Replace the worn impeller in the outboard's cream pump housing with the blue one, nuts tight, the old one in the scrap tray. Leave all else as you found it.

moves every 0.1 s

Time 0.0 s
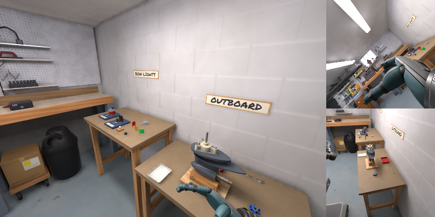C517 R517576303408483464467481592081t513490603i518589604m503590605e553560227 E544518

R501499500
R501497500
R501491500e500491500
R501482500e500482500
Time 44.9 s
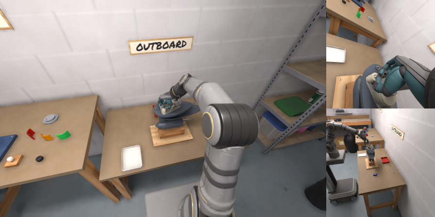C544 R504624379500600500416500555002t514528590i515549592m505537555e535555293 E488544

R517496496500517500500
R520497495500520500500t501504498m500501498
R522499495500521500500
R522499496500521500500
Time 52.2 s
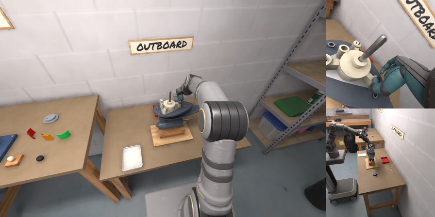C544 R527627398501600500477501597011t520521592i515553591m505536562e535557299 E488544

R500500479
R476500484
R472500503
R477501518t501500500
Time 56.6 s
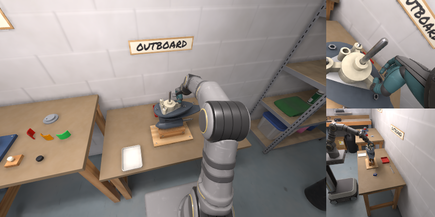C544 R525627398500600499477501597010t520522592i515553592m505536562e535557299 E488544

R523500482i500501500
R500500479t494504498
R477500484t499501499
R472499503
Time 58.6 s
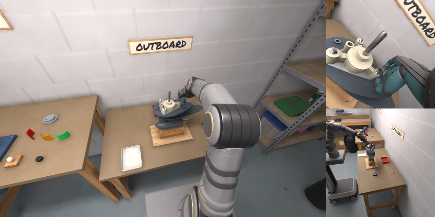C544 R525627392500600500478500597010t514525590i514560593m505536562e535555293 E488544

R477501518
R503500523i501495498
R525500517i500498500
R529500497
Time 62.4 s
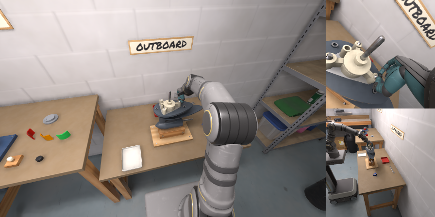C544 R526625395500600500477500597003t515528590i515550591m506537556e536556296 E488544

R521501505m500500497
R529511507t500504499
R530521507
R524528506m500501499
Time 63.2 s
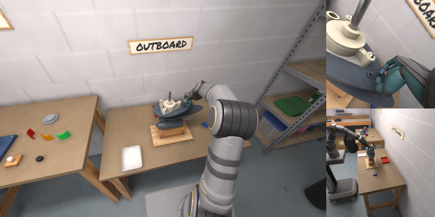C544 R538636398500600500477500597003t515528590i516549591m506538553e541559301 E488544

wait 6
R500501500
hold
hold
Rt500503499i500497499
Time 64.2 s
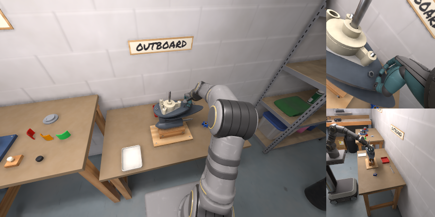C544 R538637398500600500477500597003t515528590i516549591m506538553e541559301 E488544

Rt500501500i500499500
Rt500499500i500501500
Rt500499500
Rt500498500i500502500
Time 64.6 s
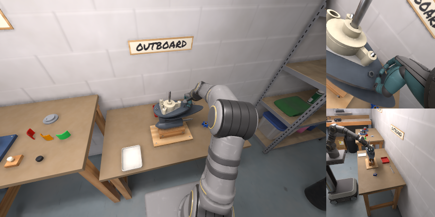C544 R538637398500600500477500597005t514526590i516550591m506538553e541559301 E488544

Rt500497500i500503500
Rt500494500i499508500m500500501
Rt499492501i498510500m500499505
Rt499492501i498510500m500499506
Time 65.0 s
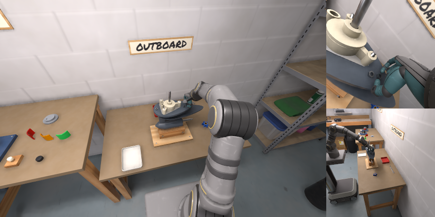C544 R538637398500600500477500597014t514520590i514558591m506537556e541559301 E488544

Rt499494500i498508501m500499506
R500500500t500496500m500500505
R500498500t500501500i500501501
R500495501t500505500i500496500m500500501
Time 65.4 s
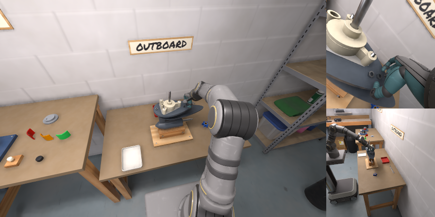C544 R538636398500600500477500597020t513517590i514562591m506536562e541559301 E488544

R499490501500500501500t501507499i501494499m500500497
R499484500500501503500m500500497
R496479497499503507500m500500497
R494476495498504512500t500496501i500501501m500500503
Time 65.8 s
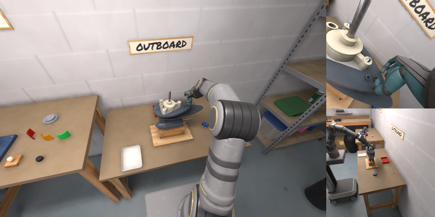C544 R536631397495600499479500598011t514523589i515557590m506536559e541558300 E488544

R491474493497505517500t500497501
R490473492497506520500
R489473491497506521500
R489473491497507521500i500501500
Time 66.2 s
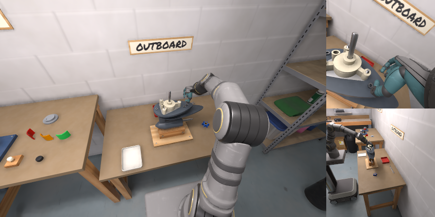C544 R532622394472596497486499599015t514520590i514558591m506536562e542556296 E488544

R489474491497507521500
R489477491497507521500
R488485493498506521500
R488495496499506521500
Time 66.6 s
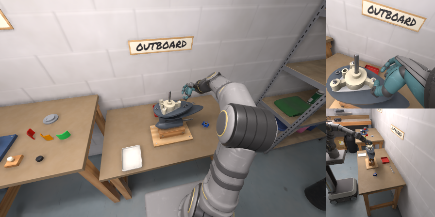C544 R527614391449586497494500600015t514520590i514559591m506536562e543555292 E488544

R487505498499506521500
R487512499499506520500
R490512500499506516500
R493510501500504512500
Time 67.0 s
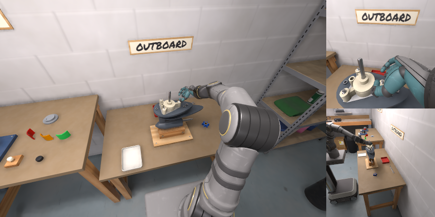C544 R522617391431572501502500600015t514520590i514559591m506536562e544555293 E488544

hold
R498503500500501503500
hold
hold
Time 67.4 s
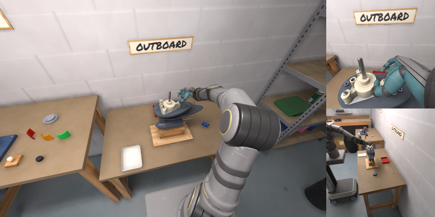C544 R522618391428569502503500600015t514520590i514559591m506536562e545556293 E488544

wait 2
Rt500498503i499503505m500500503
Rt500491511i500513512m499503518
Rt500481514i501523513m498521536
Rt499475510i502525507m498541538
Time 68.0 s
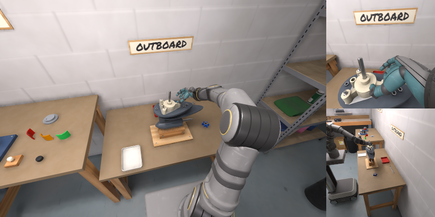C544 R522618391428570502503500600041t514507603i514577605m504544589e545556293 E488544

Rt499480503i504516501m499549525
Rt499488499
Ri502503500
Rt499496499m500507499
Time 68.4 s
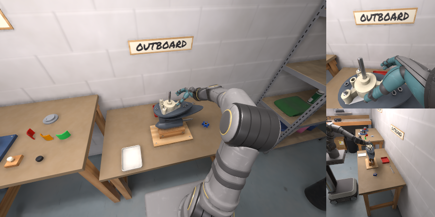C544 R522618391428570502503500600081t513491604i517589604m503587606e545556293 E488544

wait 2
Rm500501500
hold
R496503501
R491508501
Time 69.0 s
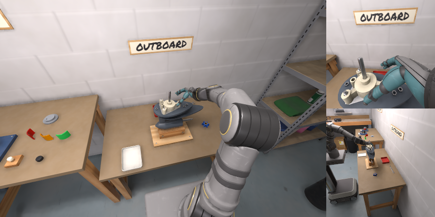C544 R521619391428570502503500600081t512489603i517589604m503590605e545556293 E488544

R484515501
R479520501
R478522501
R480520501
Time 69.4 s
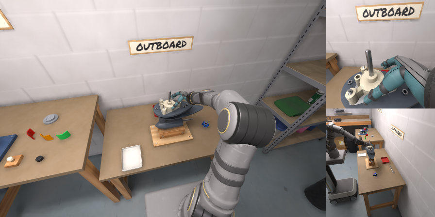C544 R514625391428569502503500600081t512489603i517589604m503590605e545557296 E488544

R485514501
R490509500
hold
hold
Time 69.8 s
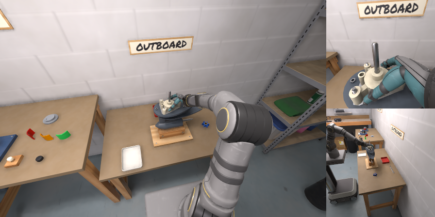C544 R511628391428570502503500600081t512489603i517589604m503590605e545557297 E488544

R500500501
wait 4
Rt500505501i500492501m500495500
hold
Rt500505501i500493501m500495500
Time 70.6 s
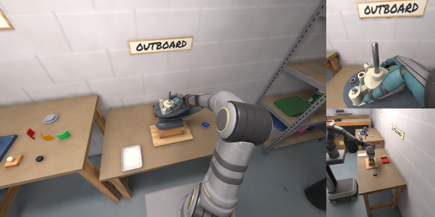C544 R511628392428570502503500600079t513493604i517583605m503586605e545558297 E488544

Rt500507500i500495500m500495500
Rt500506500i500495500m500495500
Rt500506500i500495500m500495500
Rt500506500i500495500m500495500
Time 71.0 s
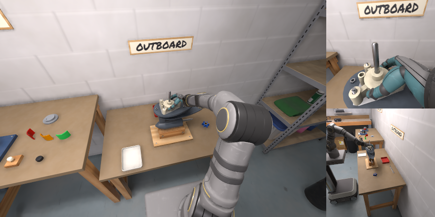C544 R511628392428570502503500600067t513499604i517577605m504581605e545558297 E488544

Rt500502500i501500500m500495500
Rm500495500
Rt500503500i500499500m500499500
Rt500514500i499492500m500497500
Rt501525499i499485500m500493500
Rt502531497i500480499m500490499
hold
Rt502530496i500480499m500489499
hold
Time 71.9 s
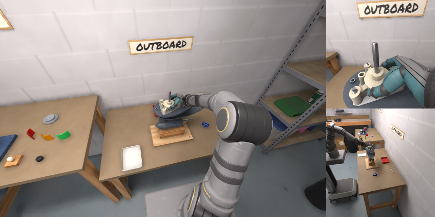C544 R511628392428570502503500600061t513503604i518576605m504577605e545558297 E488544

R500498500
R500495500501500500500
R501489500
R501482500
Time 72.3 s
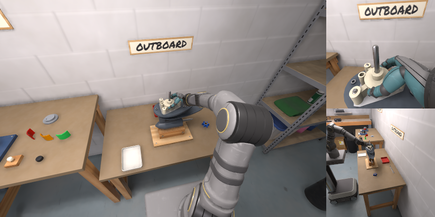C544 R511626391428570502503500600061t513503604i518576605m504577605e544557297 E488544

R501476500
R501471500
R501467500
R501463500
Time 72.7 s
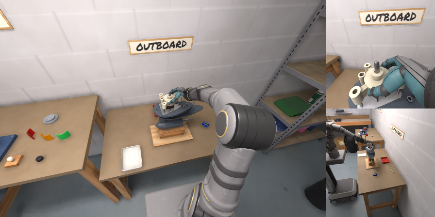C544 R511616391428570502503499600061t513503604i518576605m504577605e542555293 E488544

R501459500
R501456500
R501454500
R501455501
